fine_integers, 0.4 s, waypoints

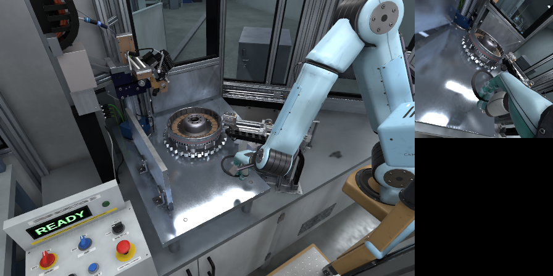R 508 268 77, 10 -2 -99, 98 -18 10, 3, tips 15 38 124, 24 55 126, 7 57 125, -10 42 56, -22 42 51. Camera 64 657 727, 67 -38 -64, -50 -87 0
50777,26798,7714,23511,19620,1011,324,1519,3798,12405,2398,5505,12558,717,5739,12512,-1005,4204,5615,-2183,4156,5128

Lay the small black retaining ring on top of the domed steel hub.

64300,29258,15821,20619,18370,4260,0,1716,5624,11721,2190,4602,12241,593,4795,12064,-1051,4155,5665,-2133,4111,5161
